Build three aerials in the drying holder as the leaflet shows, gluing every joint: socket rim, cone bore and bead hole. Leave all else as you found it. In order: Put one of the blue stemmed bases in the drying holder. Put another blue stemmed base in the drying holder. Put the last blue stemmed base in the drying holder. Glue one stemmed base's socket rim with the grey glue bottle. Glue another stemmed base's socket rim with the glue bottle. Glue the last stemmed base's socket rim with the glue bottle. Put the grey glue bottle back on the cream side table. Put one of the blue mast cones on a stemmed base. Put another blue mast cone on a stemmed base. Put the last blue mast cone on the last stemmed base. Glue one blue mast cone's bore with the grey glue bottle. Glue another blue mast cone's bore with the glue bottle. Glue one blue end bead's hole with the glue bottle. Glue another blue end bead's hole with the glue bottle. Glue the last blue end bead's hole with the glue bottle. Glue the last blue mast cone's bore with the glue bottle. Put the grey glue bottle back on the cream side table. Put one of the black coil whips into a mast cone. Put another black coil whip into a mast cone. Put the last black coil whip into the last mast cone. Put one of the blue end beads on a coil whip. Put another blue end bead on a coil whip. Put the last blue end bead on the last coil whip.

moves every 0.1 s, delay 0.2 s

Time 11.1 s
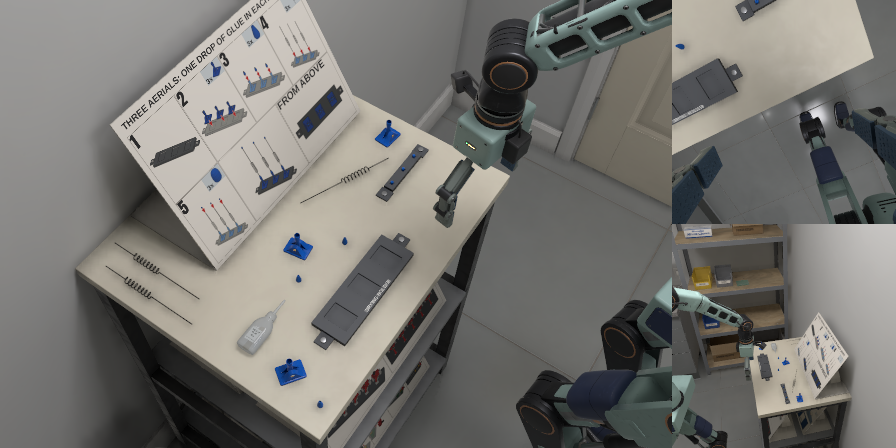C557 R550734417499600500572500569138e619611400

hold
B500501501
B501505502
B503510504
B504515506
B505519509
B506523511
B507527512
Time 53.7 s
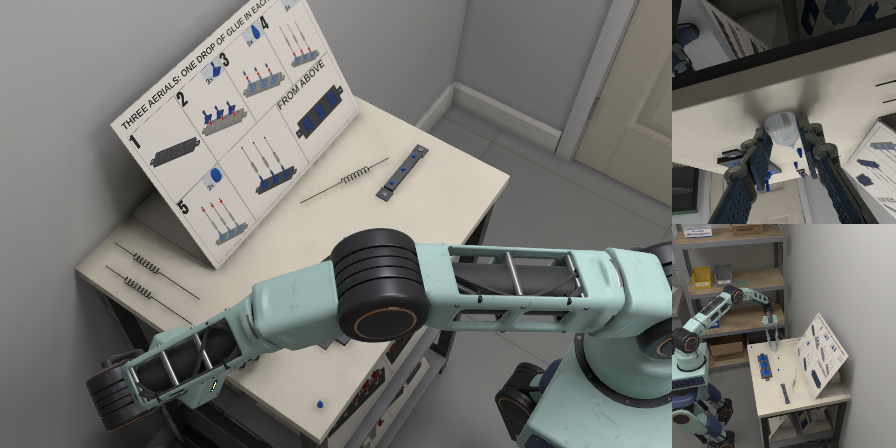C557 R463765372542571557419501558031e508670342

hold
hold
hold
hold
hold
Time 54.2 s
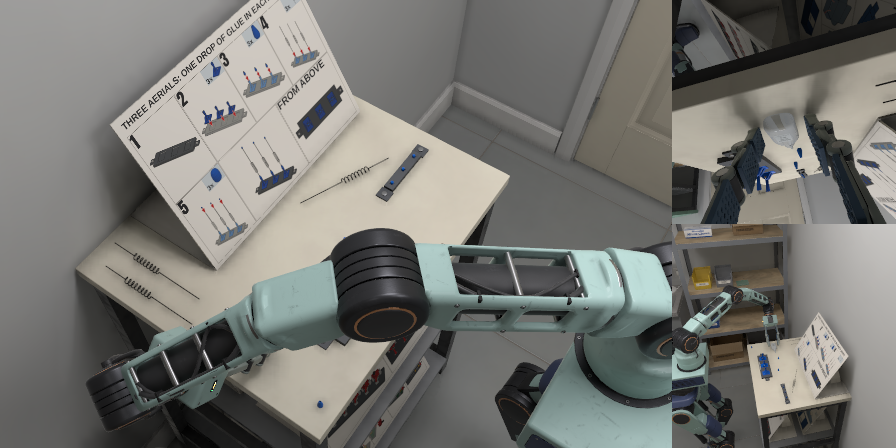C557 R463765372542571557419501558050e508670342

hold
R500490500
R501481501499501501500
R506480508493505504500
R510485517486509507482
R514489525482512511500
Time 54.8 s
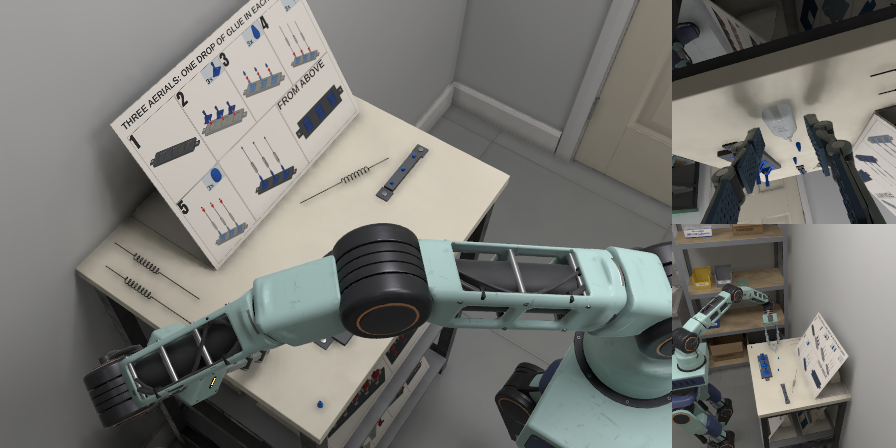C557 R464760372541572555419501559050e510663345

R516493527481514515500
R516494527482515517500
R515495527484514518500
R516494529486514519500
R516495528488514519500
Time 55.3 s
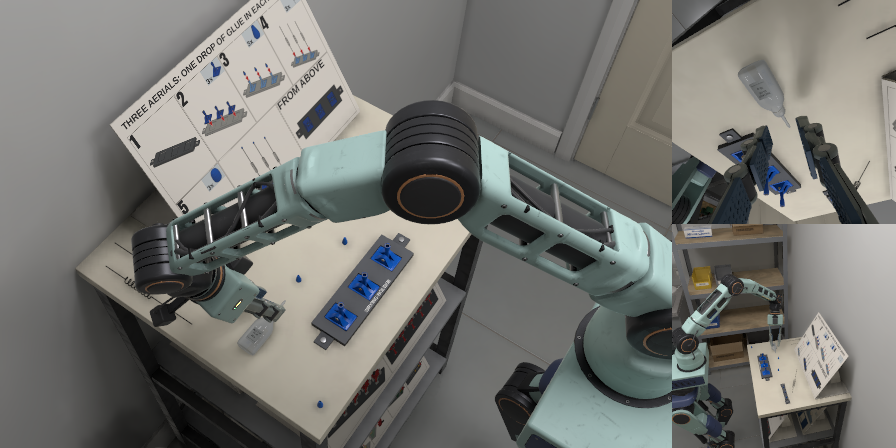C557 R471755386528594520435504576032e526639368

R513500525491512517500
R509506518495509513500
R505510510498505506500
R502511502
R500508500500500500500
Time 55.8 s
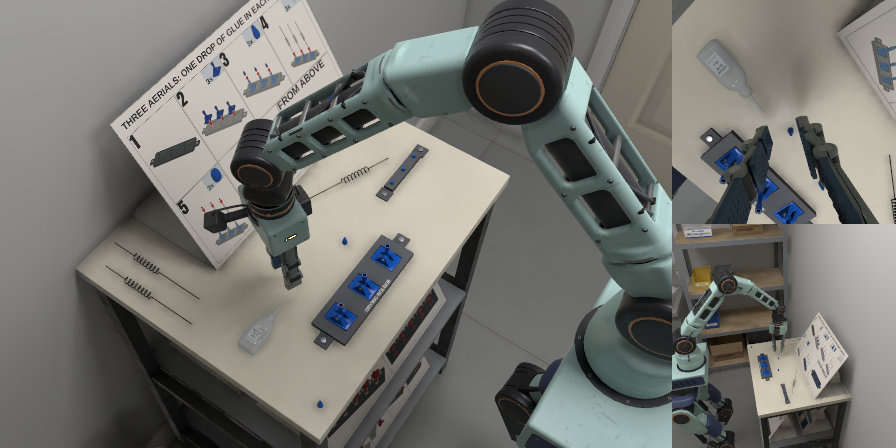C557 R478756399501600500452500588032e542629380

R500503500
hold
hold
R505510503500500500488
R510518505
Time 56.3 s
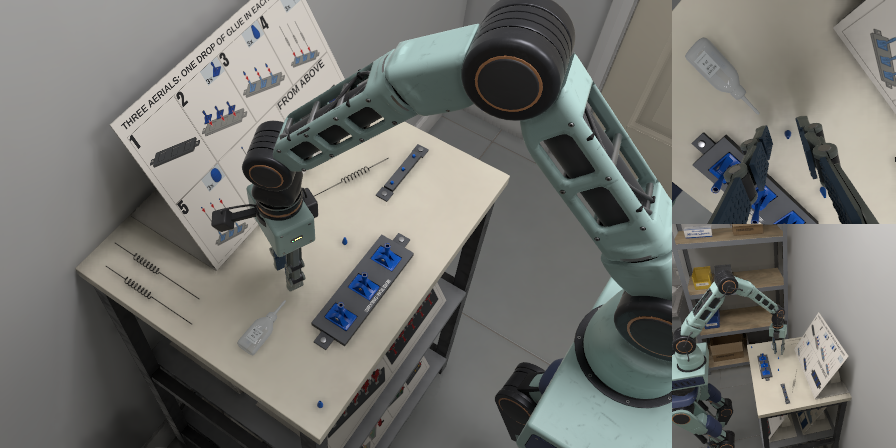C557 R478758399500600500452500588032e541630381

R507517504
R503511501
R501505500
hold
R499500500
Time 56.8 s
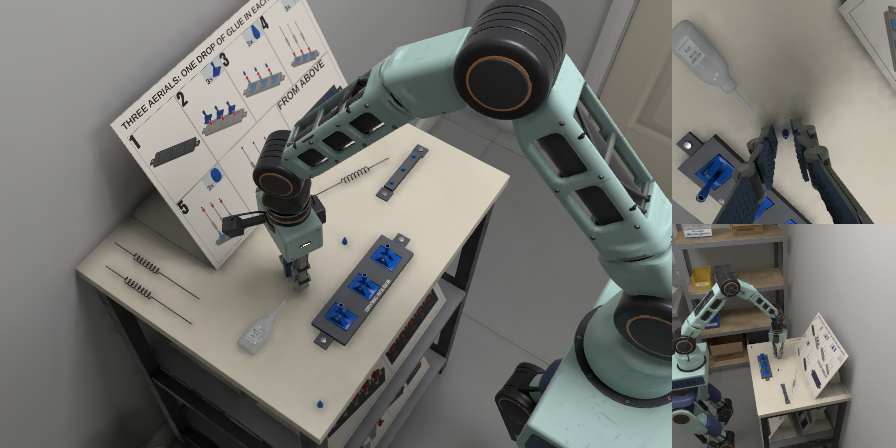C557 R481765400500600500452500588020e539632383

R499500500500500500480
hold
hold
hold
hold
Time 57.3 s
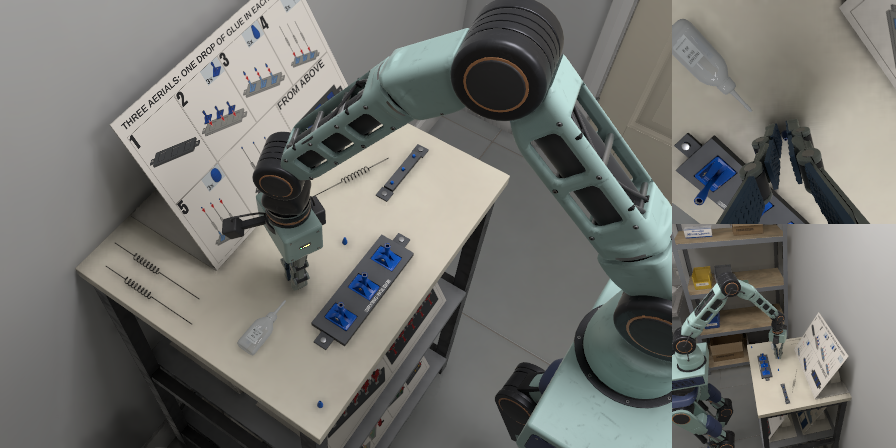C557 R481765400500600500452500588007e539632383

hold
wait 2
R500491500
R502482498500501500500
R511478489500505500500
R520478479500509500500
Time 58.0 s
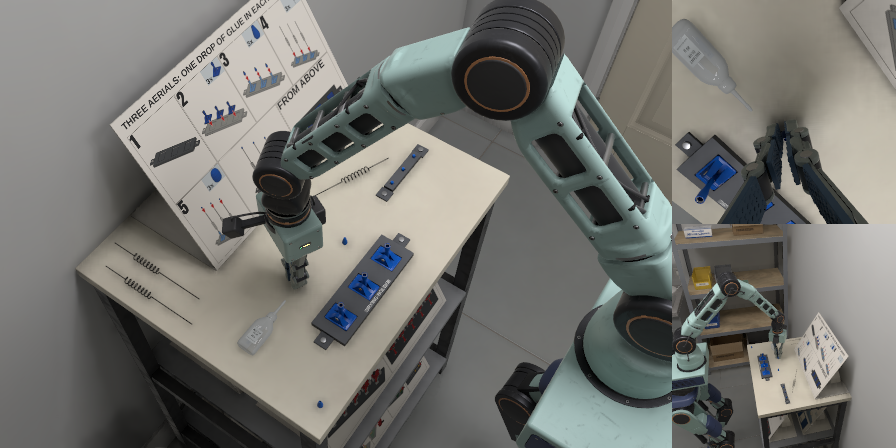C557 R481763400500600500452500588006e541630382

R526478473500511500500
R528478472499512499500
R526483474499511499500
R521491477499510499500
R513501486499506499500
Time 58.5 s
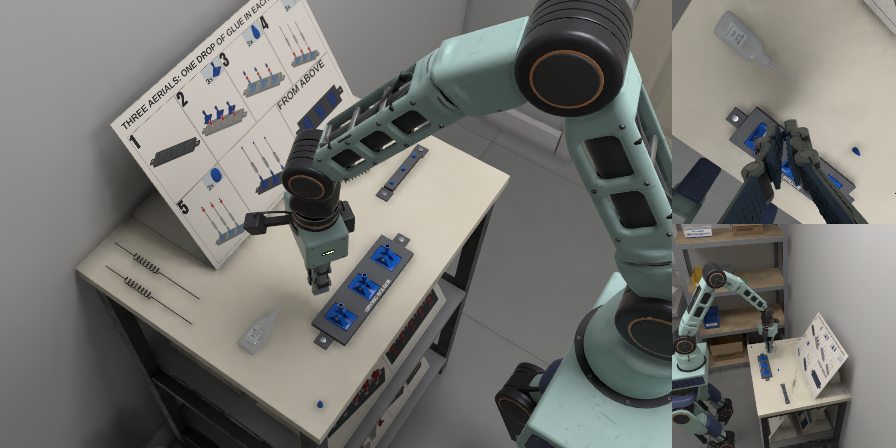C557 R493751388499600500469500595006e554617371

R504508495
R500509500
R500506500
R500502500
hold
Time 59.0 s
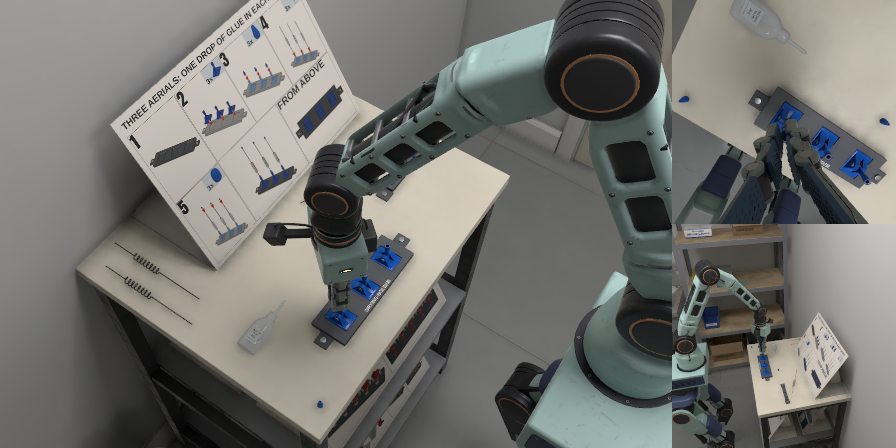C557 R498752383500600499476501597006e555617369

hold
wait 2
R500500500501500500500
hold
R500500500501500500500
hold
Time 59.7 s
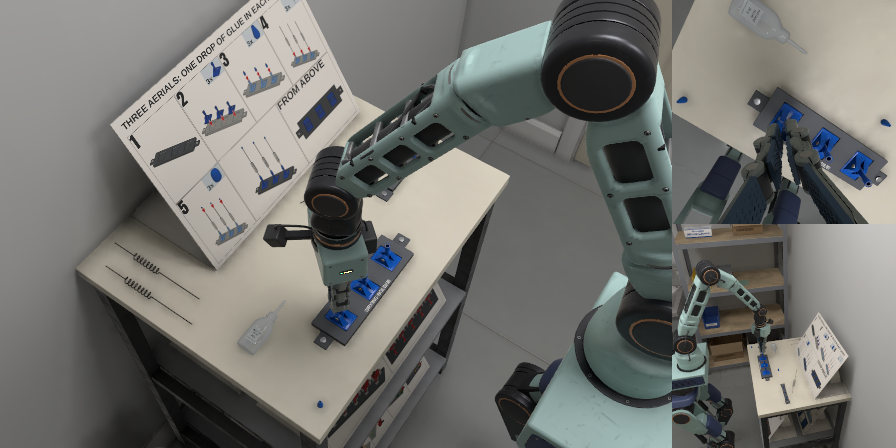C557 R498752383500600500476500597006e554617369

hold
hold
R500501500
R500503500
R500504500
R500504500
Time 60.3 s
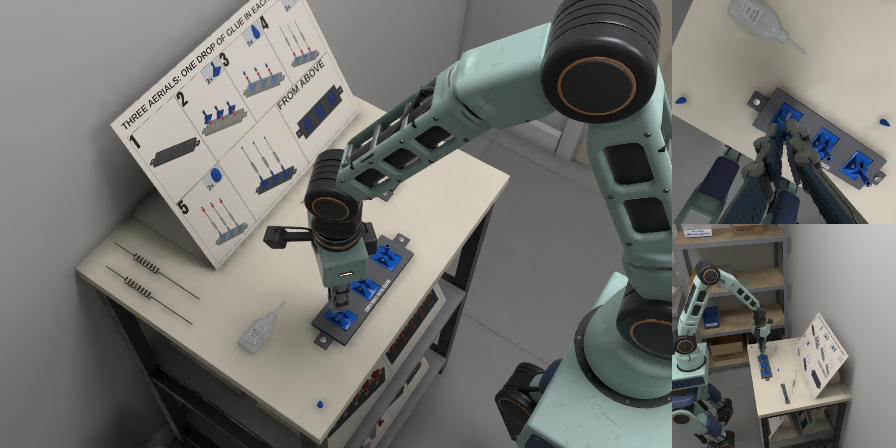C557 R498753383500600500476500597006e554617369

hold
R500500500
hold
hold
hold
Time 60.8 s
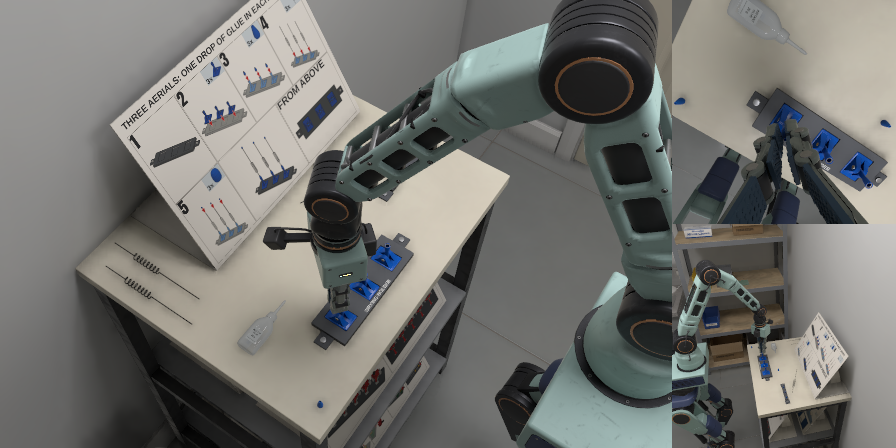C557 R497753383500600500476500597006e554617369

hold
hold
R501499500
R501498500
R500498500
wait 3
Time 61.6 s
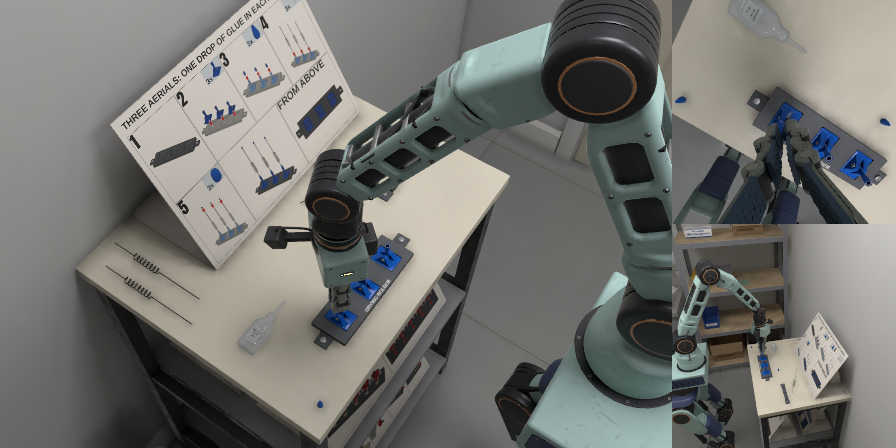C557 R498753383500600500476500597006e554617369

hold
R500500500501500501500
R500500500502500502500
hold
hold
hold
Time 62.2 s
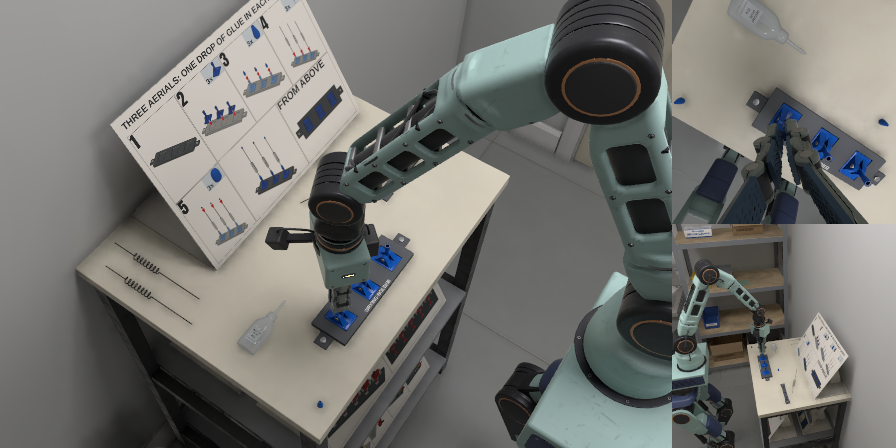C557 R498752383498600502476497597006e555616368

R500501500
R500503500
R500504500
R500504500
hold
hold
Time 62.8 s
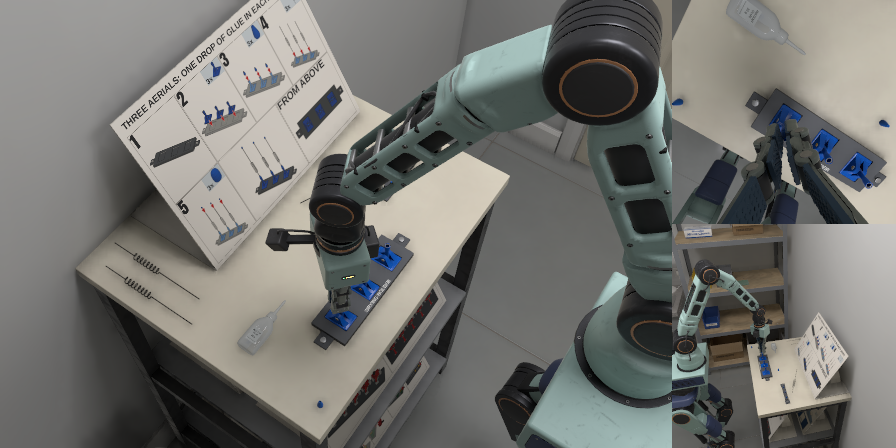C557 R498754383498600502476498597006e554617368

R500500500
hold
hold
hold
R500500500500500500517
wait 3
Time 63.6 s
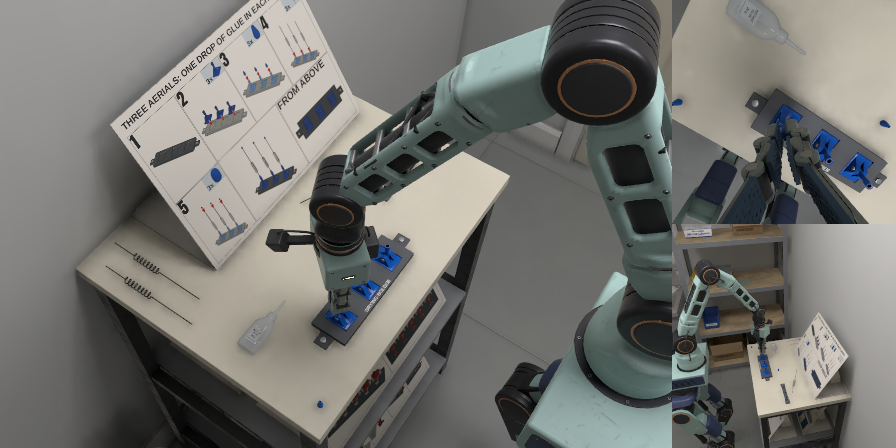C557 R498754383498600502476498597014e554617368

hold
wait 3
R500490501500500500508
R500481504500502500500
R499481518500511501500
R499487534500518501500
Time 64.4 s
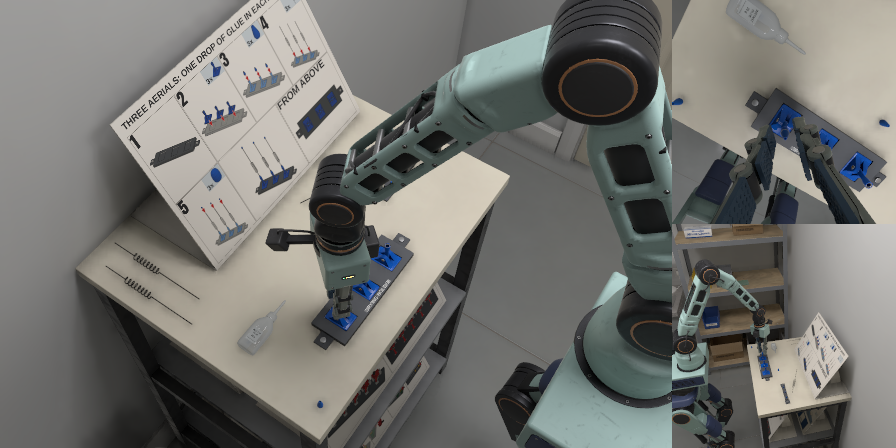C557 R498751383498600502477497597029e557615367

R499498545499520500500
R499509549499519499500
R498514550499518498500
R498515549498517499500
R500515539499514500500
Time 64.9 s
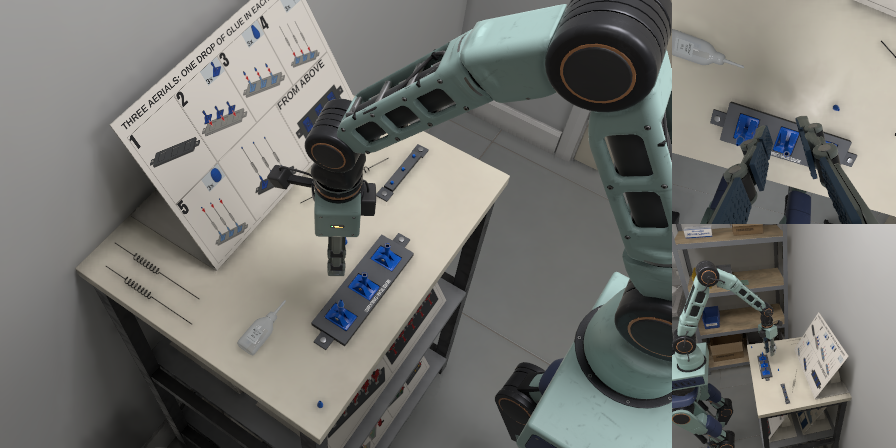C557 R497749404499600501509499600032e553620376

R500516527500510500500
R500515514500505500500
R500513504
R500507500
R500502499
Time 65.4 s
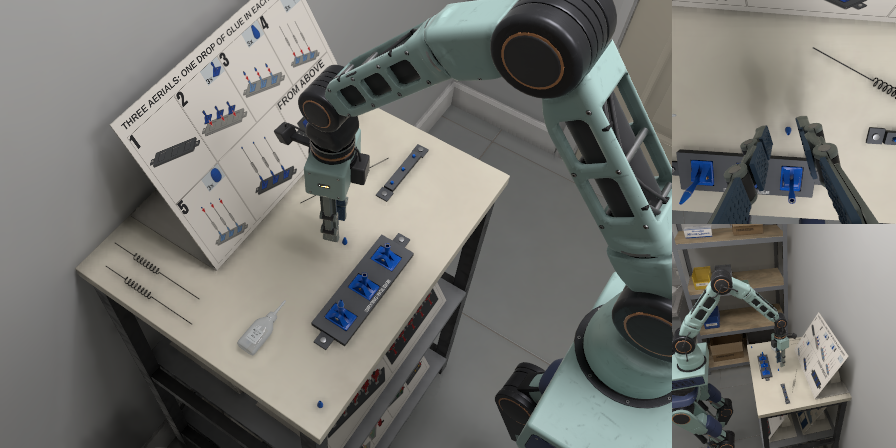C557 R497757420501600498528501596032e548627385

hold
hold
R506509498501500500488
R511517496
R508517497
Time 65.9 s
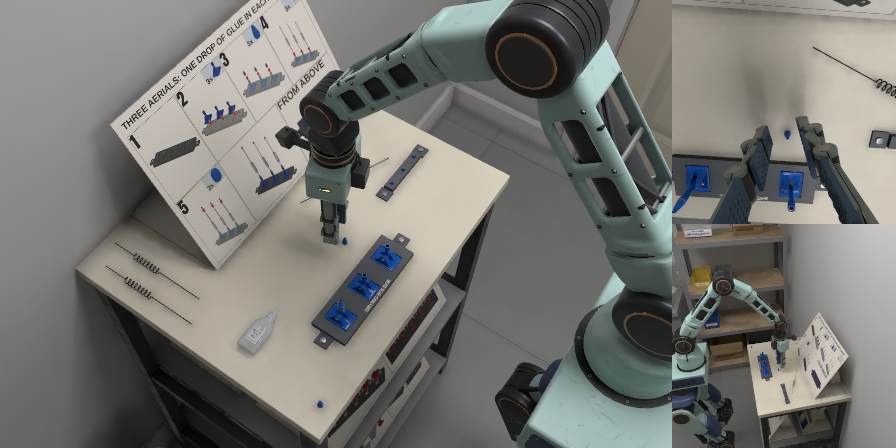C557 R497759420500600499528501596032e547627385

R503511500
R500506500
hold
hold
R500499500500500500480
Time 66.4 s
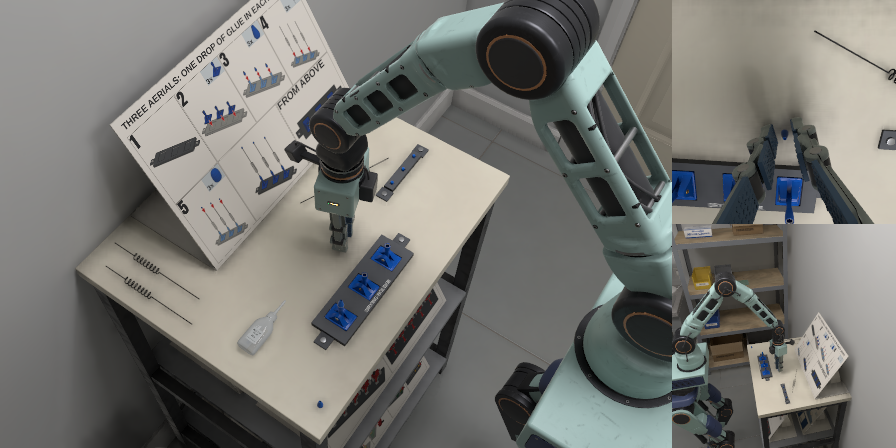C557 R500766419500600500528500596020e546629386

hold
R500500500
hold
hold
hold
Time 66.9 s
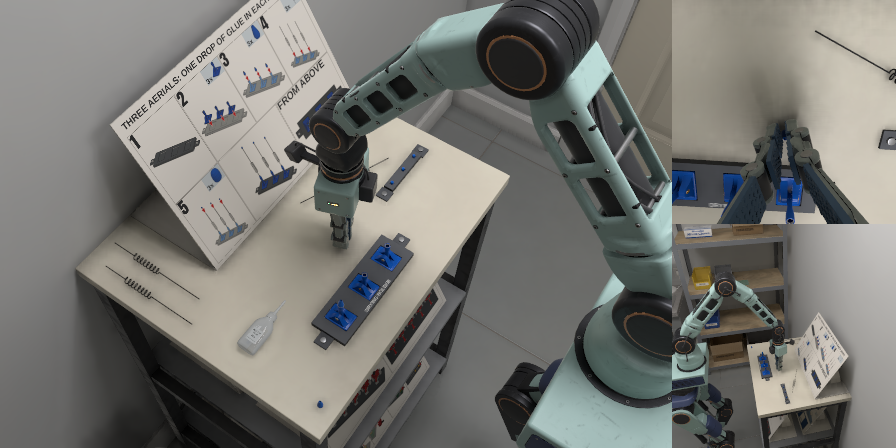C557 R500765419500600500528500596007e546628386

hold
hold
R501490500
R504479498
R516472491
R529472484
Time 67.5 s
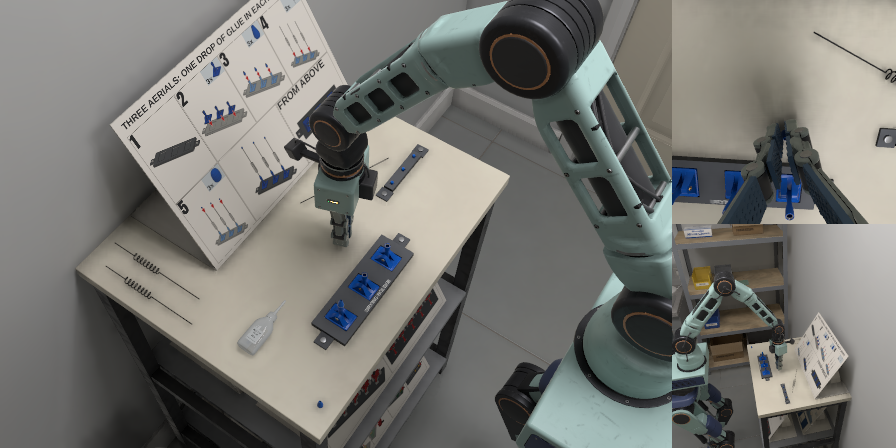C557 R500761419500600500528500596006e548626384

R537473481
R536477481
R522492488
R508507495
R500512500
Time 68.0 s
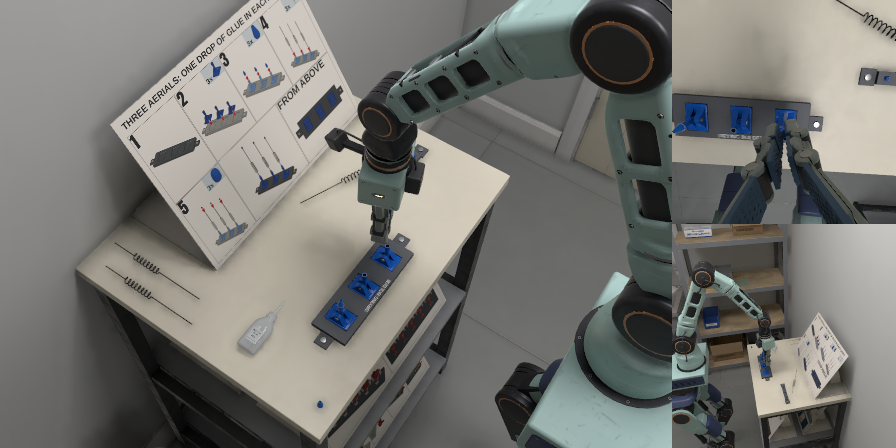C557 R517749410499600500528500596006e564614374

R499508501
hold
R500500500
hold
hold
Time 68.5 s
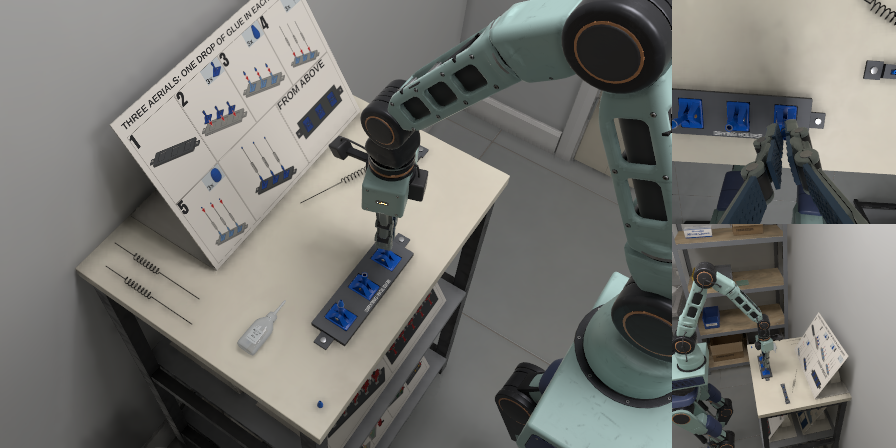C557 R517752410500600500528500596006e562616376

hold
R500501500
R500504500
R500505500
R500504500
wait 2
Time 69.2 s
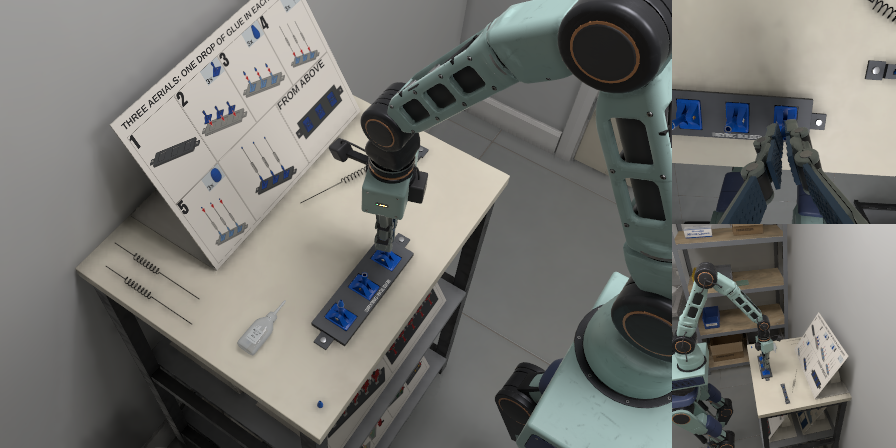C557 R517754410500600500528500596006e561616377

R500502500500500500517
hold
hold
hold
hold
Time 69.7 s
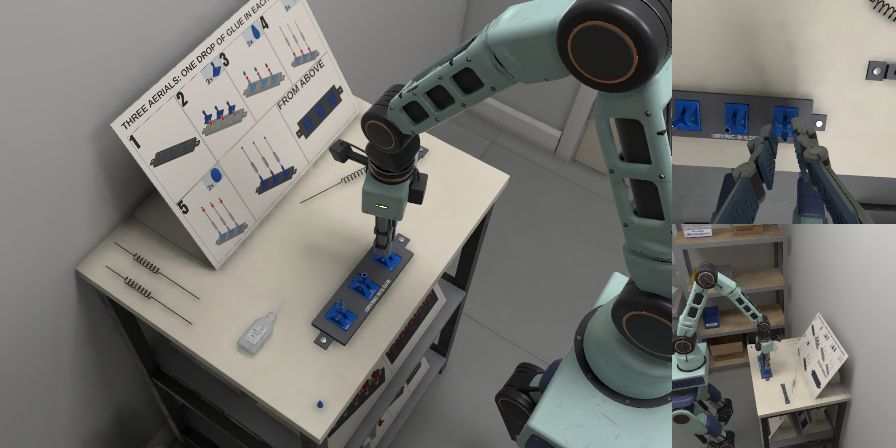C557 R516754410500600500528500596024e561616377

hold
R499489498500499500509
R496478494
R487475481501496501500
R478478467501492500500
R474486456501490499500
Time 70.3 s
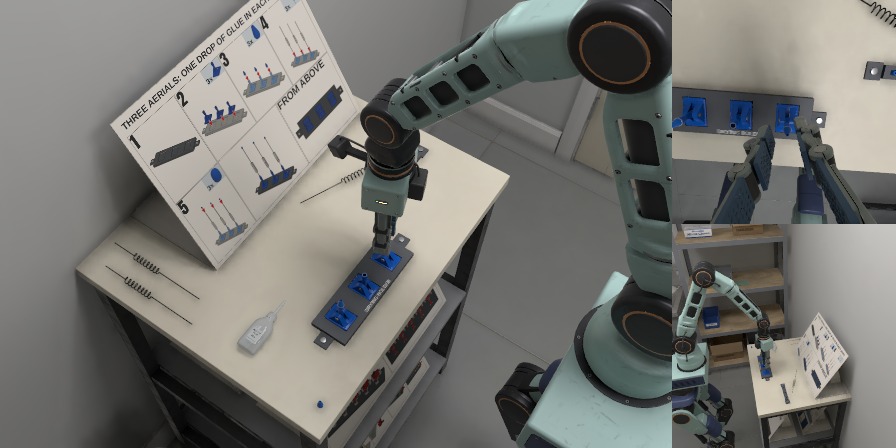C557 R515748408500600500526500596033e565613372

R474496450500489499500
R476505447500489498500
R477509447500489498500
R478512447499488498500
R478513446498488499500
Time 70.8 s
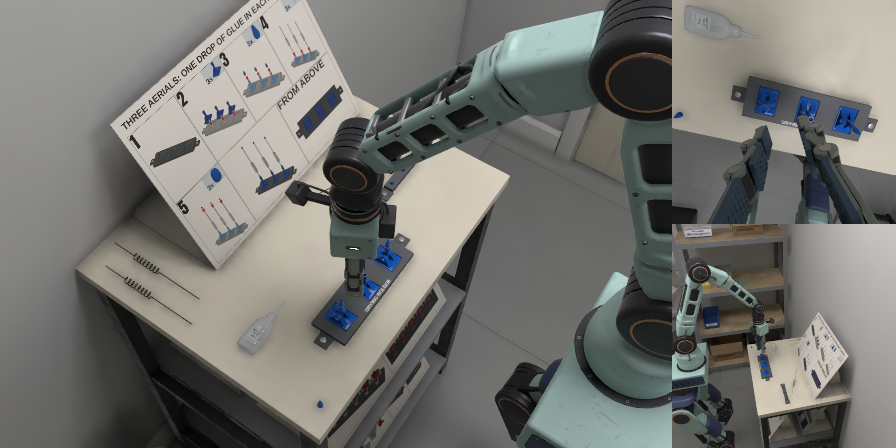C557 R502745382502600502507498600033e560614364

R477514447498487501500
R477514449498486502500
R481515458498488502500
R485515469498491502500
R492515484
